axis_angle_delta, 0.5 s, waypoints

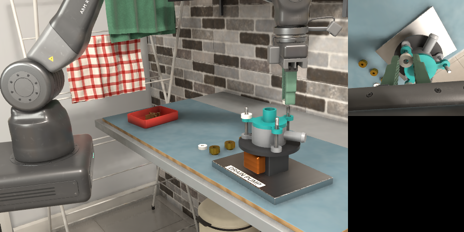R 623 -171 184, 0 0 -100, -23 -97 0, 23. Camera 257 -953 408, 13 95 -29, 99 -16 -6

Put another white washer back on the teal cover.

position: 0.1 -0.1 -0.9; gripper: 0.0
